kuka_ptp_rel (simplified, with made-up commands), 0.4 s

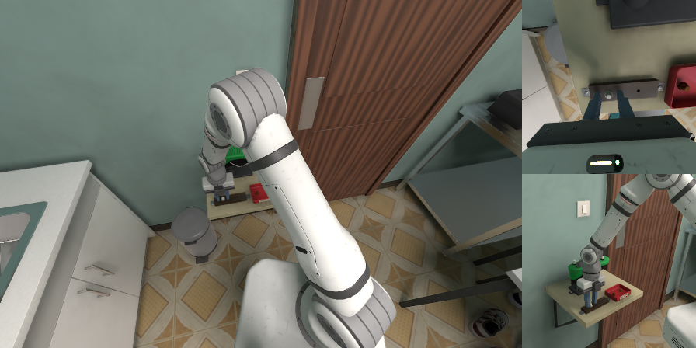R joints -48 43 108 0 30 27, 404 381 34, -1 -1 -100, 35 -94 0, 28. Torso joints 425. Camera -2 162 749, 60 9 -79, 15 -99 0

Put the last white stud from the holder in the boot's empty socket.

PTP_REL {A1 -0.01, A2 0.84, A3 -0.21, A4 0.01, A5 -0.59, A6 0.20}
GRIP(7.0)
